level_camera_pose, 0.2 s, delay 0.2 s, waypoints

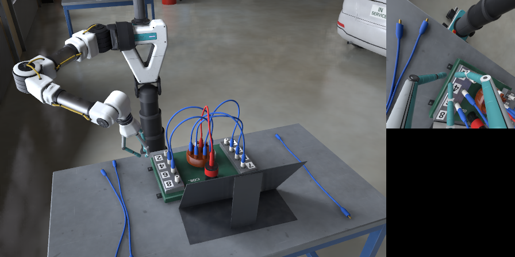R -221 823 1088, 21 95 22, 93 -27 26, 24, tips 0 -18 200, 16 9 199, -16 9 200. Base. Camera 935, 0 54 84, 100 1 0
R445706522521595522593473526024t500500500i500500500m500500500 B500500500

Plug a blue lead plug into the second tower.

R428713525501590544585477546024 B500499500
